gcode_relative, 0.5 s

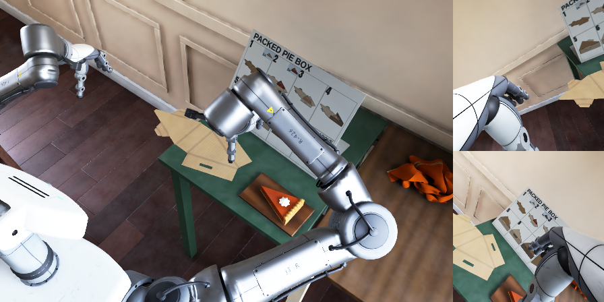R 537 -174 275, 0 0 -100, 100 -2 0, 104, tips 9 -10 133, 25 112 135, 7 113 135, -11 113 131. L 581 299 245, 0 0 -100, -100 0 0, 104, tips 9 10 133, 25 -112 135, 6 -113 135, -11 -113 131. Camera -55 -399 1060, 55 24 -80, 42 -91 1

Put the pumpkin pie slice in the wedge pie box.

T1 G91 G1 X9.6 Y-56.8 Z-85.1 A-1.3 B0.1 C-7.3 S103.7
T2 G91 G1 X-0.1 Y0.0 Z0.0
